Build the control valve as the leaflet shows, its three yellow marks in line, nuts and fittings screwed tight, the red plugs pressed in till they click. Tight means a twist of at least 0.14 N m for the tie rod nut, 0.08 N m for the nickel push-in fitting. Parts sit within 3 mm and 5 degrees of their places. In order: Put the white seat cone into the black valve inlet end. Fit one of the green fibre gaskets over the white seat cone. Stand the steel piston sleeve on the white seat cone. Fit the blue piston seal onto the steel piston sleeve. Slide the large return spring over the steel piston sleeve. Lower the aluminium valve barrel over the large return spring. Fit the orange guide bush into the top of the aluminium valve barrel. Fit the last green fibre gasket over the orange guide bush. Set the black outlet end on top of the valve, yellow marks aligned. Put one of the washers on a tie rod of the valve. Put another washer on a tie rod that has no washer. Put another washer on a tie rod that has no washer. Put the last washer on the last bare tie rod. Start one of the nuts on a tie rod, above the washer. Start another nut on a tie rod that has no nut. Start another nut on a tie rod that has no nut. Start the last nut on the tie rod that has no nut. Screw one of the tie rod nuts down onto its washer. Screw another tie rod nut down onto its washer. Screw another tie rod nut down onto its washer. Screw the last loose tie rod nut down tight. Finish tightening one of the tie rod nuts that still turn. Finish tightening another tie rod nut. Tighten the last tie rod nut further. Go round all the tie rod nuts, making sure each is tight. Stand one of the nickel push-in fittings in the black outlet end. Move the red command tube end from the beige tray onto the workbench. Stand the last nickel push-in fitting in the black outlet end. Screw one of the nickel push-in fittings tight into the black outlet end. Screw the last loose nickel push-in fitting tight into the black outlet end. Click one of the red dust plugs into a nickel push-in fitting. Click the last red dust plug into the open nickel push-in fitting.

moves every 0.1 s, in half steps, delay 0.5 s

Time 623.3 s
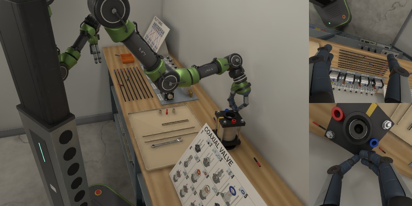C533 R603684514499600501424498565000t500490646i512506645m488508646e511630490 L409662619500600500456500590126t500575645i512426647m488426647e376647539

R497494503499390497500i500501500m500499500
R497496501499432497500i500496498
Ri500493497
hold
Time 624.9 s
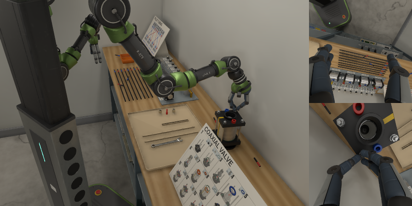C533 R603683514499600500404499529000t500491645i512508647m488508647e506634487 L409662619500600500456500590126t500575645i512426647m488426647e376647539

R496482499496476499500t500502500m500496500
R501480498498396499500t500503499m500495499
R506484496498356499500t500501500i500500501
R505496498499340497500m500498499
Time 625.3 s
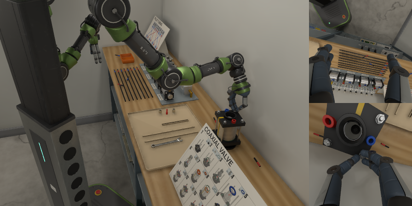C533 R603684514499600502449498586002t500490646i512508647m488510647e513628492 L409662619500600500456500590126t500575645i512426647m488426647e376647539

R503508503499352496500t500499500m500501500
R499518504499432496500m500503500
R497518501499528496500
R497512497501606498500m500505502
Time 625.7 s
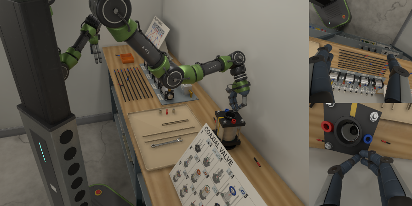C533 R603682514499600501443498582000t500492646i512507646m488506647e515627493 L410662619500600500456500590126t500575645i512426647m488426647e376647539

R499506491500646500500m500507504
R499504491498662499500m500510505
R496500492496652499500
R494496498496572499500m500509505
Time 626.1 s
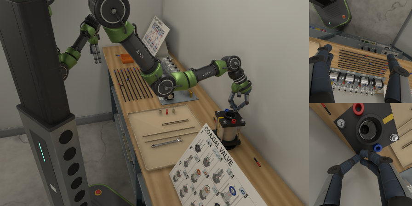C533 R603683514499600500405499531000t500491646i512508647m488505646e507634487 L409662619500600500456500590126t500575645i512426647m488426647e376647539

R498492499496476499500
R503486499498398499500m500502502
R506482496500356500500i500501500m500496499
R505492498499342497500i500500499m500494497
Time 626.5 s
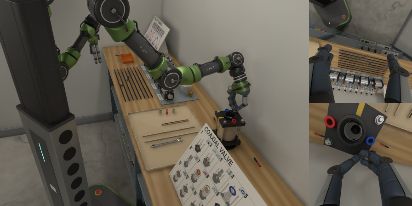C533 R602683514500600502448498586000t500491646i512508647m488507645e513628492 L409662619500600500456500590126t500575645i512426647m488426647e376647539

R501508503499352497500i500499498
R499518504499432496500i500500499
R496520501499528497500
R498514495501606498500i500500501
